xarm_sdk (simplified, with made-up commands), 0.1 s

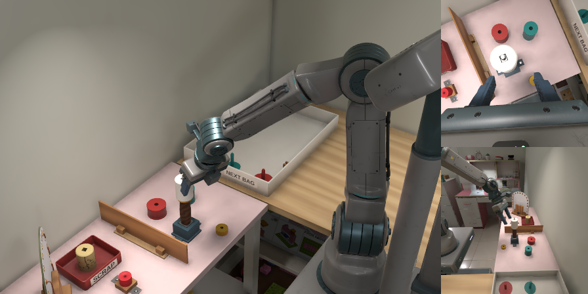R 466 76 191, 40 -16 -90, -32 -95 3, 66. Camera -249 966 1108, 48 -66 -58, -81 -58 -1
arm.set_servo_cartesian([466.0, 76.3, 190.5, 178.1, -25.3, -17.8])
arm.set_gripper_position(511)

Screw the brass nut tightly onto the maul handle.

arm.set_servo_cartesian([443.1, 63.7, 168.0, 177.2, -17.6, -13.4])
